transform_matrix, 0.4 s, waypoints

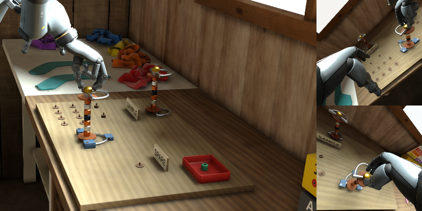R 518 53 195, -1 -1 -100, 94 -34 -1, 24, tips 17 28 124, 25 69 125, 6 68 124, -14 43 57. L 441 300 240, -1 0 -100, -99 16 1, 96, tips 17 13 122, 29 -106 123, 6 -107 125, -18 -107 121. Base. Camera 116 -1359 630, 39 87 -32, 92 -39 7
right matrix: 0.345 0.939 -0.011 0.518 0.939 -0.345 -0.007 0.053 -0.010 -0.008 -1.000 0.195; gripper: 0.024; thumb: 0.017 0.028 0.124; index: 0.025 0.069 0.125; middle: 0.006 0.068 0.124; ring: -0.014 0.043 0.057
left matrix: -0.162 -0.987 -0.009 0.441 -0.987 0.162 -0.001 0.300 0.002 0.009 -1.000 0.240; gripper: 0.096; thumb: 0.017 0.013 0.122; index: 0.029 -0.106 0.123; middle: 0.006 -0.107 0.125; ring: -0.018 -0.107 0.121
base: 0.000 0.000 0.000

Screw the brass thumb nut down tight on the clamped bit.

right matrix: -0.491 0.871 -0.007 0.515 0.871 0.491 -0.004 0.051 0.000 -0.008 -1.000 0.193; gripper: 0.027; thumb: 0.017 0.025 0.124; middle: 0.006 0.069 0.124; ring: -0.013 0.041 0.065
left matrix: -0.161 -0.987 -0.005 0.441 -0.987 0.161 0.000 0.301 0.000 0.005 -1.000 0.240
